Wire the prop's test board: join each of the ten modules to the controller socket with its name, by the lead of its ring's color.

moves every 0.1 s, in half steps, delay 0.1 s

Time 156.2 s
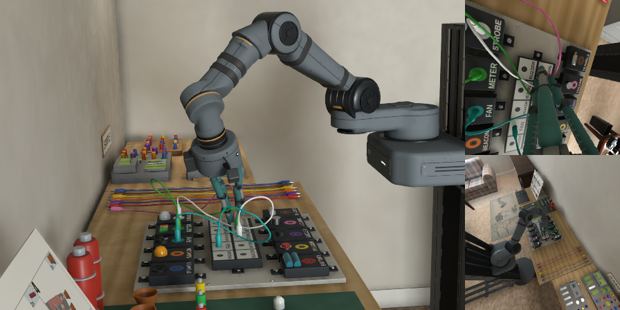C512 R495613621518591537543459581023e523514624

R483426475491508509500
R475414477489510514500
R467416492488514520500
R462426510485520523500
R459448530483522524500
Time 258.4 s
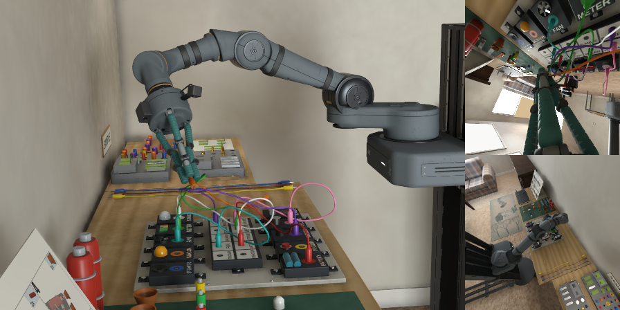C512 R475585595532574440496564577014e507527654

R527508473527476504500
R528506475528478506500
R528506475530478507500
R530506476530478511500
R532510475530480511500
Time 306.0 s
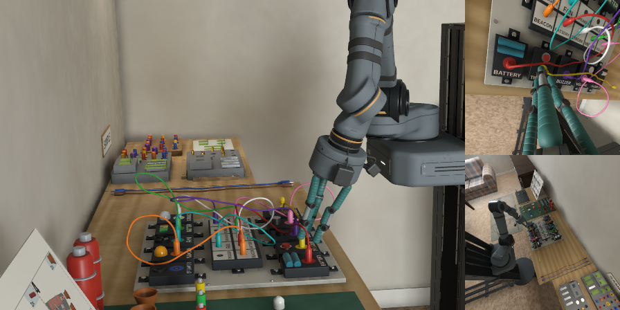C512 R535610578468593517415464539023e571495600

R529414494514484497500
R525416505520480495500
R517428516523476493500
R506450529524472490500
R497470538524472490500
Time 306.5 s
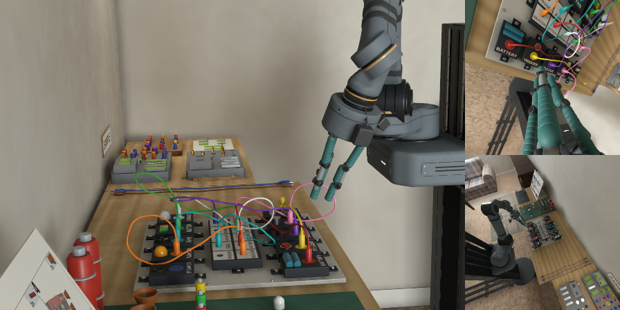C512 R541590581469591526407465514023e577490608

R490480541526474489500
R490484543525474487500
R490486543524474486500
R489486544524474486500
R488484542522474486500
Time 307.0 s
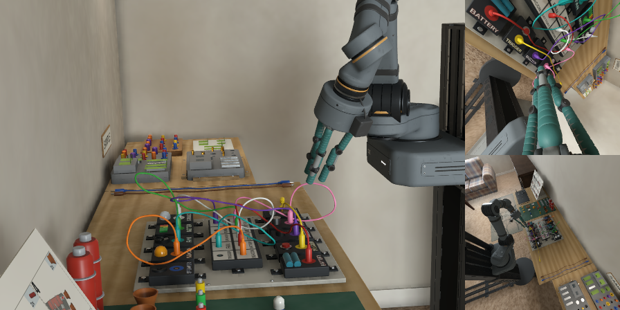C512 R538585593472588539404477483023e575489611

R490486541521474485500
R490488543522476482500
R490492543522476482500
R489496544522476482500
R489498544521476480500
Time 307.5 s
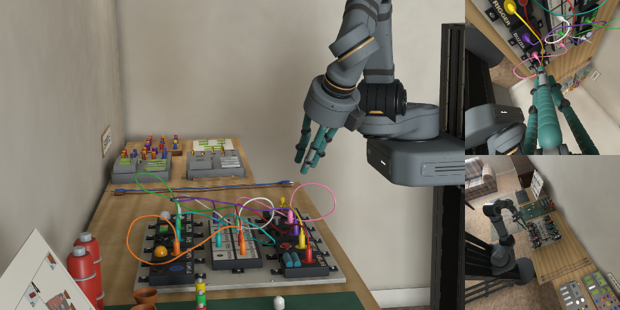C512 R535582605475583550410499457023e572489614

R489500544520478478500
R489504544520478478500
R488508542520478478500
R488510542518478478500
R489512544517478476500
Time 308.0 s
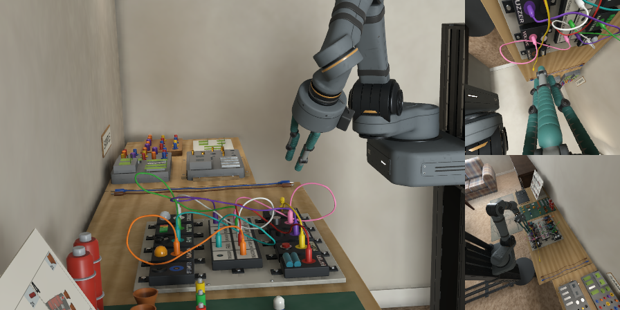C512 R532584617480578560424526441023e567490614

R489516544519478475500
R489520544519480475500
R486522543516480474500
R486524543516480474500
R487524545515482472500
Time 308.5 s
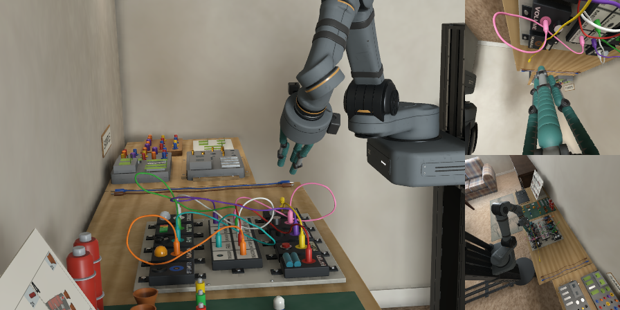C512 R528590629486571569446553434023e559494612

R488524542515482472500
R488524542512482471500
R488526542512482471500
R488530542512482471500
R490538539511484470500
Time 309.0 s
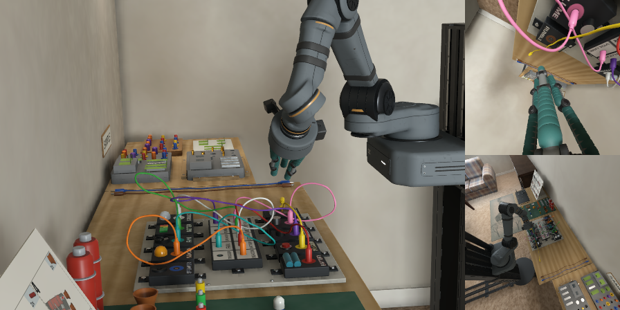C512 R525597641492564576476573436023e549500609

R492544533510486470500
R493544526508488476500
R497538520506490481500
R499528512504492487500
R499520507502494490500
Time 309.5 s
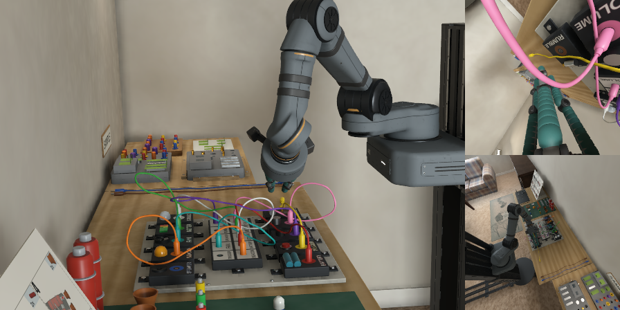C512 R523608648498559581499581441023e539510605

R500510504
R499502503500500500500
R500500500
hold
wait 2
R504514516
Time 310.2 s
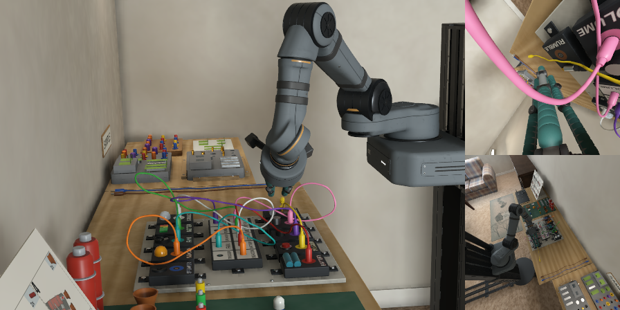C512 R523609648498559581501581441023e538511604

R507528532
R507532541499500498500
R508530538
R507524528
R505516518498502501500
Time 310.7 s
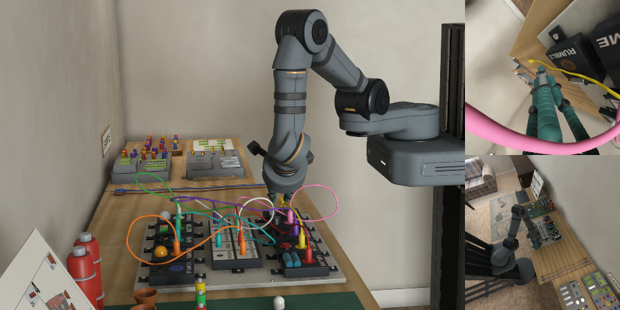C512 R525616657498558581502581442023e533516605

R502508508
hold
hold
hold
hold
R502500517504498498500
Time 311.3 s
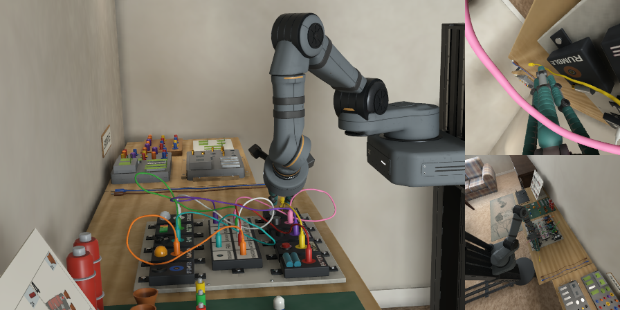C512 R526618659499559581501581441023e532516606

R505500536506496499500
R507500550507496501500
R509500558509496500500
R511500562512496501500
R510502560510494502500
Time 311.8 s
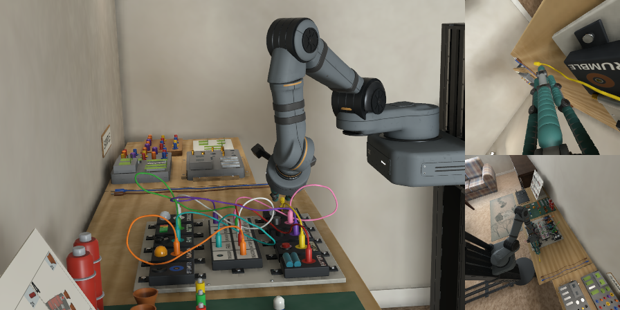C512 R527618671496553584503585447023e528521607

R507514544
R503524528502498499500
R501524515502500499500
R498520505
R499516503
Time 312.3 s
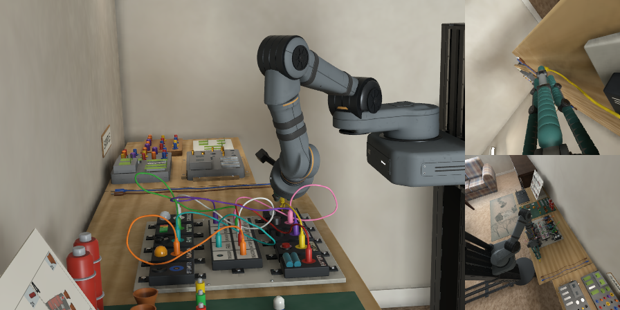C512 R529623680494550587504587450023e524529607

R500510500500500500477
R499506498
R500508500
R502506499
R502504499
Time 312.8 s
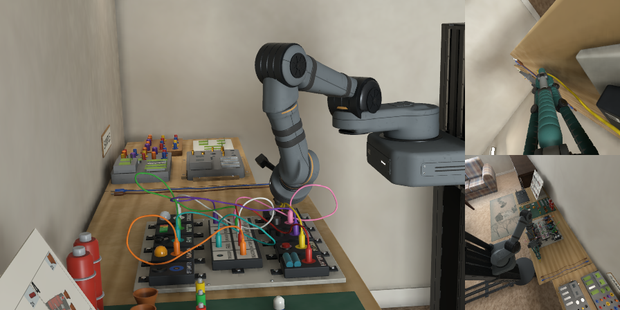C512 R528625680494549587504587451009e524531607

hold
R500504500
hold
hold
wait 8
R500502500499500498515
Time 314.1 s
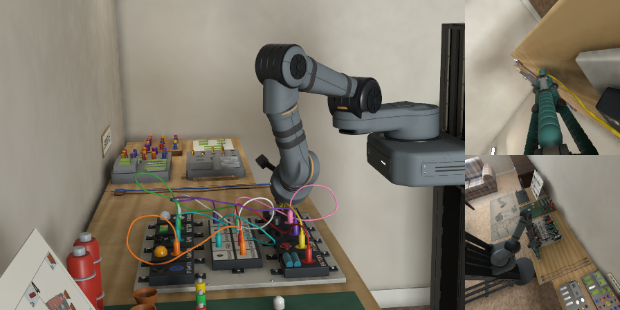C512 R529625680494549587504587451008e524531607

R500500500
hold
R500498500498500501500
R499482498496500500500
R499464494493500499500
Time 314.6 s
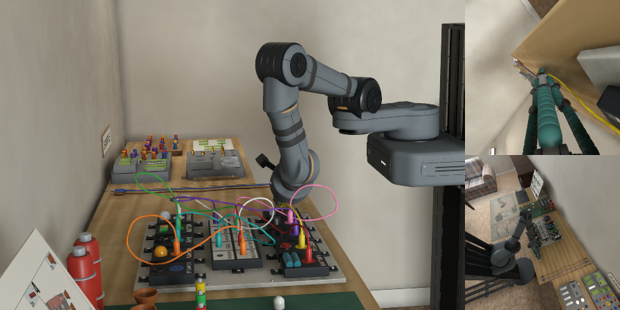C512 R528623680494551586504586449022e524528608

R503466483484500499500
R503478476477500498500
R503486474477500498500e536432544
R503492479481500498500e534446545
R502496486486502498500e523466540
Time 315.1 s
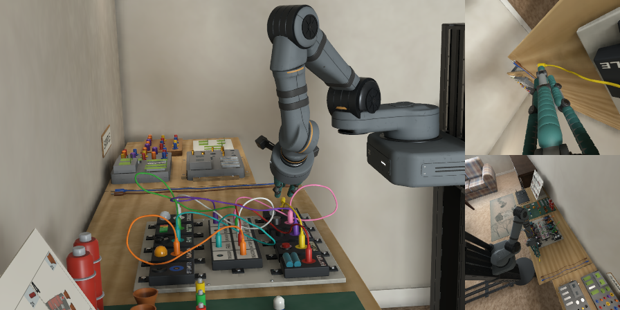C512 R529617674494566575505575434023e533509618

R500496491490502498500e512482528
Re505490513
hold
hold
hold
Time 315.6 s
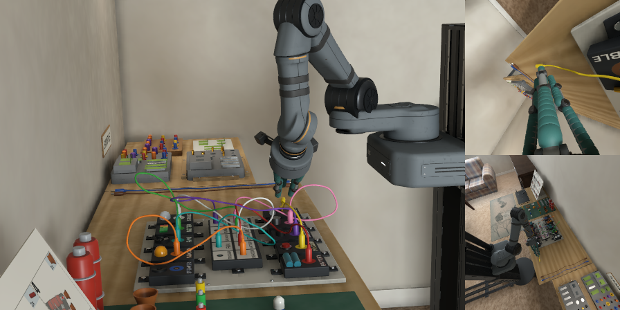C512 R529617673495570572505572431023e535506622

R500502513500506500500
R499504530500512500500e481506532
R499506546500516500500e480508553
R499508552500520500500e474510558
R500518536500514500500e477518539
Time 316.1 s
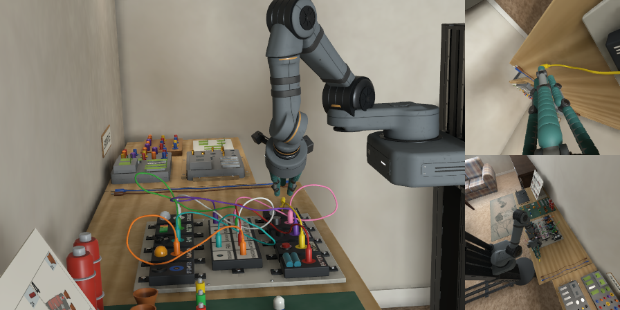C512 R529618682504569572497572431023e530508632

R498528514500508500500e484528517
R499526503
R499518498
R499514498
R499510498500500500477
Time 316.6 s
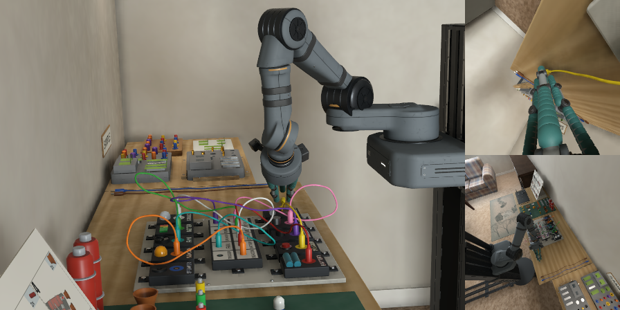C512 R529624683507569572494572431023e527514633

R500506500
R502506499
R503506501
R503508501
hold
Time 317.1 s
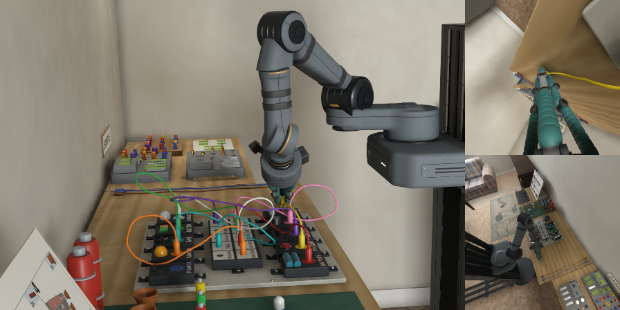C512 R528624683506569572494573432015e526515632

hold
R503508501497500499500
hold
hold
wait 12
R501476497499502503500
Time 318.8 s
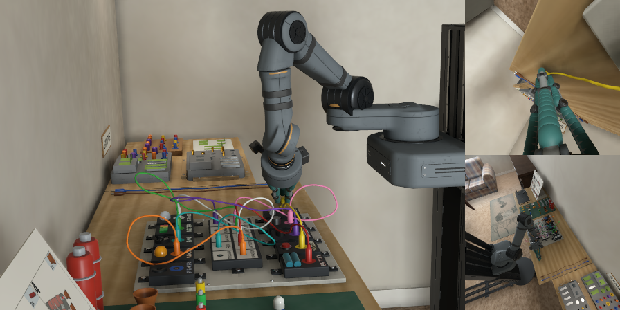C512 R529624683506569572494573431015e526515632

R499444494499504507500e537446528
R497418490501506511500e558430547
R494406483501508515500e567432551
R489406470500512522500
R483412457500514527500
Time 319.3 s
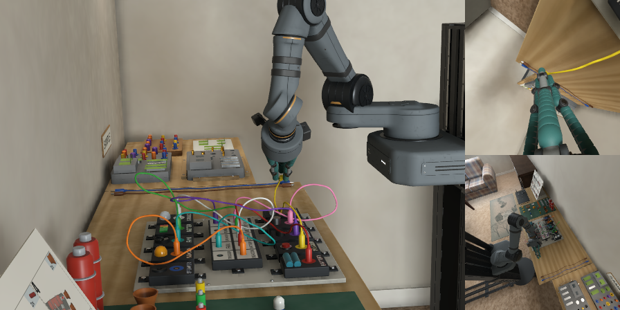C512 R527603679501571570480569431015e542497644

R478428448499516530500
R475446441498518532500
R474460439498518535500
R471470438495518534500
R470472437494518532500
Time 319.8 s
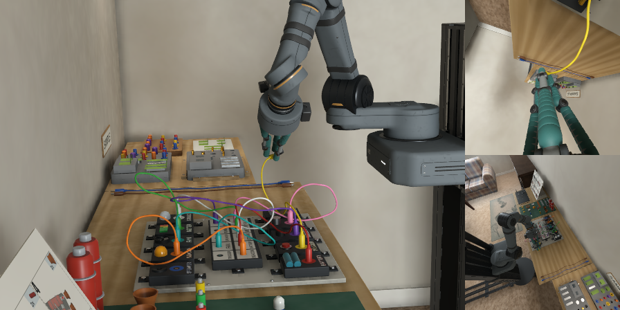C512 R520589663491572568450556434015e550491644

R471472438494518532500
R473472438492518533500
R471472438492518533500
R472474440491518531500
R473476438489518530500
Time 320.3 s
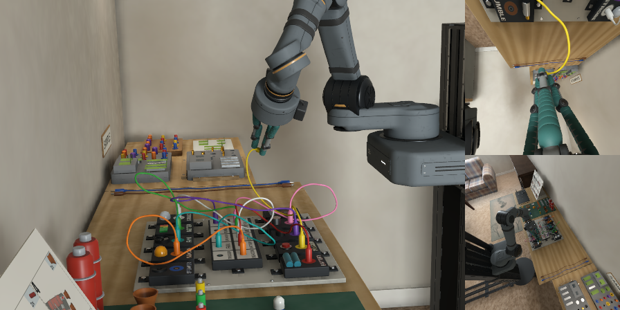C512 R512581646481573565425532442015e552492637

R475476437489518530500
R475478438489518530500
R477482438487518531500
R477484438486520530500
R477484438486520530500
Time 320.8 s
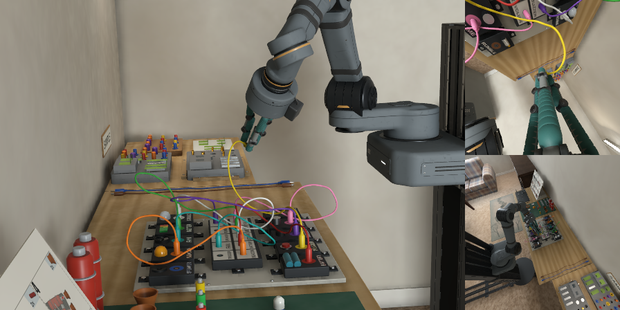C512 R506575628472574561410501456015e552493629

R479486437486518530500
R481488436485518528500
R483490435485518528500
R483492435483518529500
R484494434482518527500
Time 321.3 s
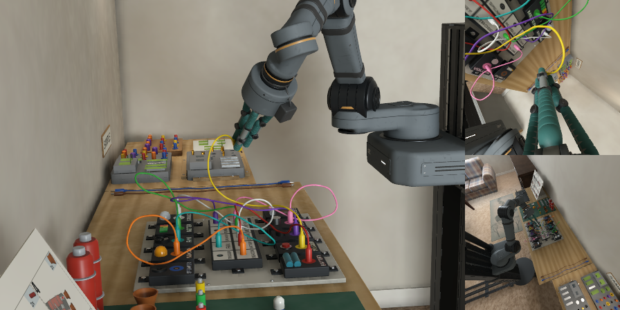C512 R501572610463574556407472476015e553497618

R485496436481520525500
R485496436480520526500
R486496433480518526500
R486498433480518526500
R485506436480518526500
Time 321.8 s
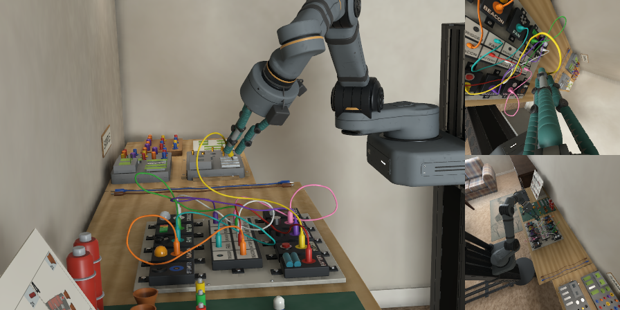C512 R497571592455574550415448501015e553503607

R483514437479518524500
R484532438478520523500
R486550442478520523500
R488572450480516522500
R490588458480514519500
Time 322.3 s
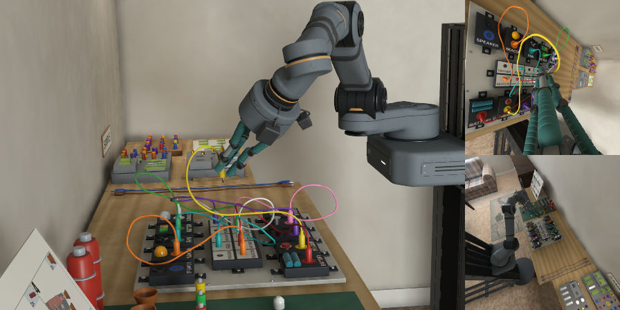C512 R493582576449573546431433528015e552514595

R492596471482512514500
R492596479485508510500
R495584487489506505500
R498566492491504505500
R498546496
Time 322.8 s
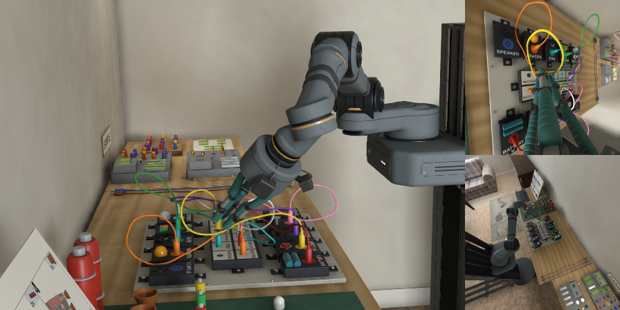C512 R491605570445572542441431542015e550527589

R499532498496502502500
hold
R499504498
R500500500
hold
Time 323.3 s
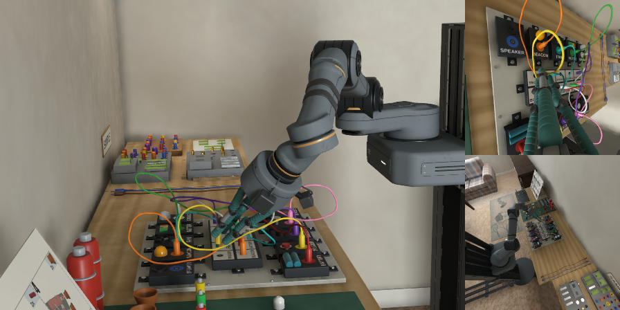C512 R491609570445573542442431544015e549529589

hold
hold
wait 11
R502508499501500502500
R505514497505500504500
R505514497
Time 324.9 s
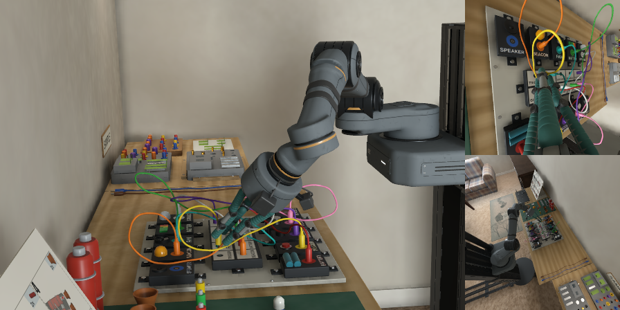C512 R491611570444571543443430543015e550531587

R502512499
R498510501
R498510501e497512504
R498510501
R498510501
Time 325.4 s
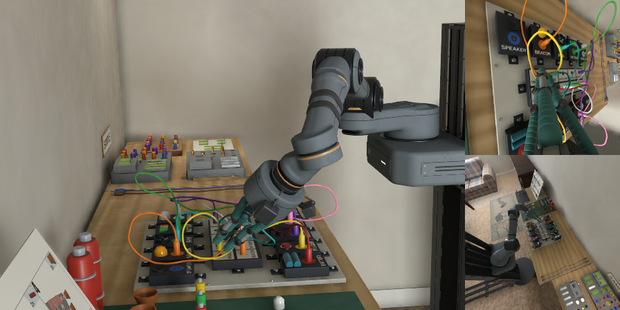C512 R492613570444570543444429542015e550534587

R497508499
hold
hold
R498504501493498490500
R498504501486498482500
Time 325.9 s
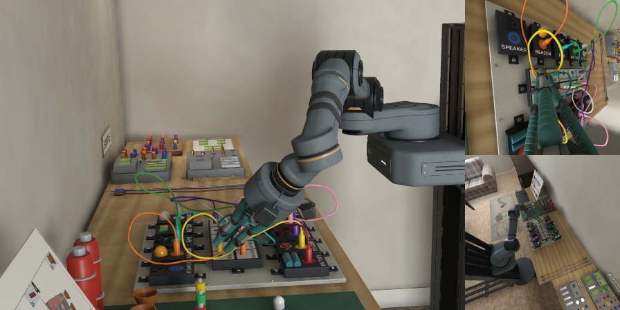C512 R492614569445572542442431543015e549533588

R499502503482500478500
R500502500484500477500
R502500499485500479500
R504500498486500480500
R502500499493500490500
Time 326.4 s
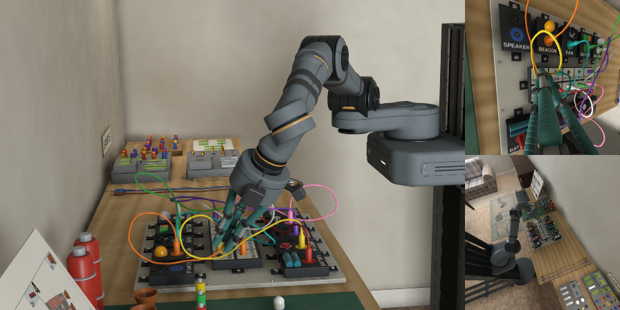C512 R491613570460587529430451552015e543526597

R502504499501502502500
R502510499
R500518500503500501500
R501524502
R501528502
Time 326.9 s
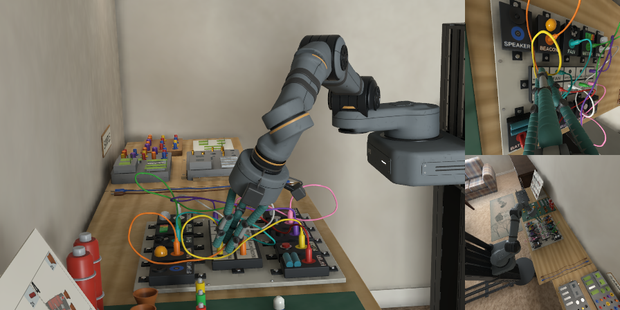C512 R491614570459586531432449552015e543527596

hold
R499520503
hold
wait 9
R501508502
R501500502
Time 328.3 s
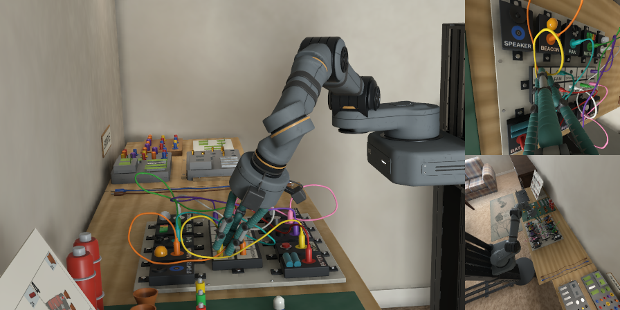C512 R491615569459586531431449552015e543528596

R501498502
hold
R501498502
hold
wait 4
R501498502500500500510
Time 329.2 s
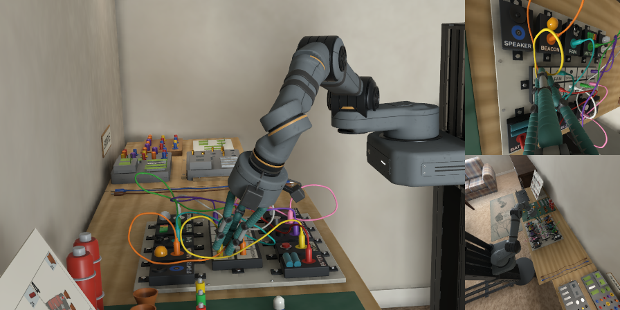C512 R491615570460587530431450552015e543527596

R501498502500500500508
hold
hold
hold
hold
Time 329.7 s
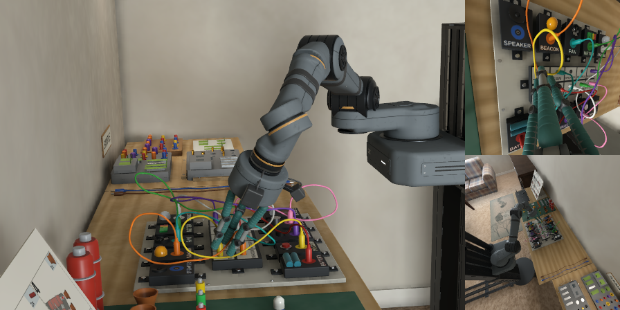C512 R491615570460587530431450552023e543527596

R509476491499502498500
R520450483499506494500
R530428480496512488500
R531418486495516485500
R519424506492520479500
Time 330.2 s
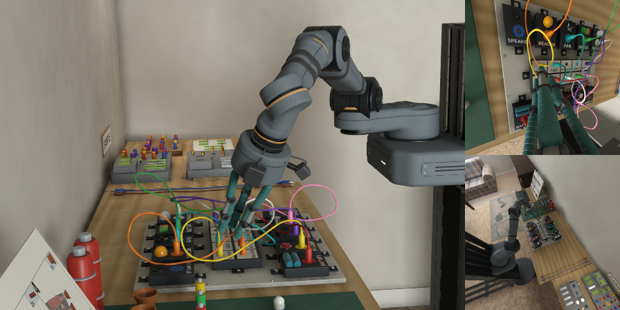C512 R497600566469590530431457559023e545520596

R503442528490524476500
R484466548487526475500
R474484563486526476500
R466494571485526479500
R466498574483526480500
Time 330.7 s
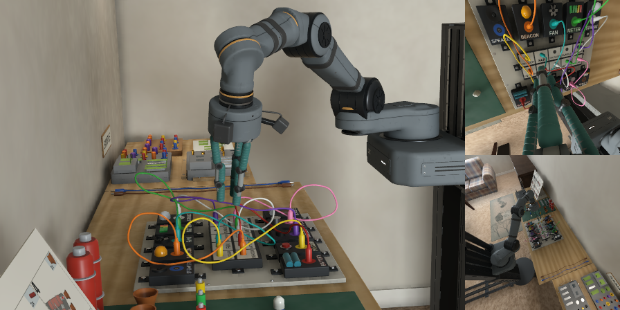C512 R493591579496597522440480578023e533515608

R465498572480526483500
R465498572478528484500
R466498574478528484500
R466498574478526487500
R467498573477526489500
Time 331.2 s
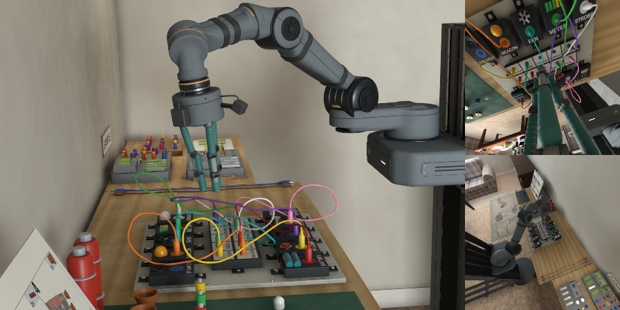C512 R483590599514599500461505592023e522512631

R467498573478528491500e476496595
R467498573477528494500
R466498574475528495500
R467498573476528497500
R467500573477528498500
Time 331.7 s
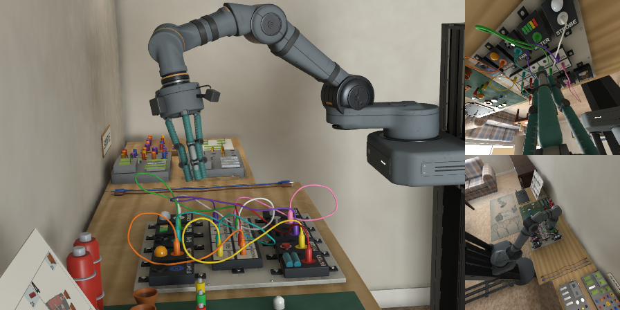C512 R474590620517595474487528595023e517510657

R467500573478530500500
R466502575479530502500
R468504574478530505500
R468504574479530506500
R468504574480530505500
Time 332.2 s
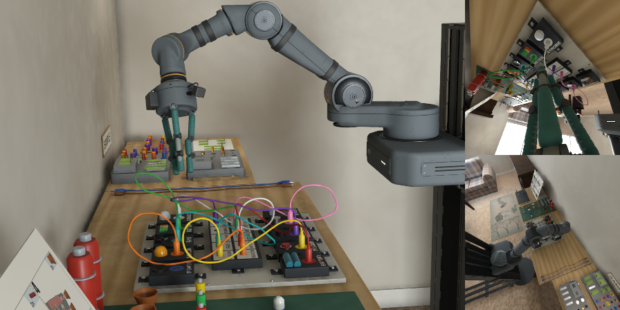C512 R465591640504587451513548587023e518508679

R468506574481530507500
R468508574482532509500
R469508576482532509500
R469510576483532511500
R466512575485532510500
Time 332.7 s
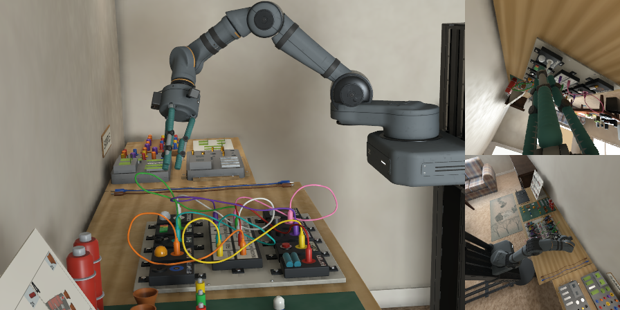C512 R456593662480577439532564570023e522509697

R468512574486532512500
R468512574487532514500
R468512574488532513500
R468512574490534512500
R468514574490534512500
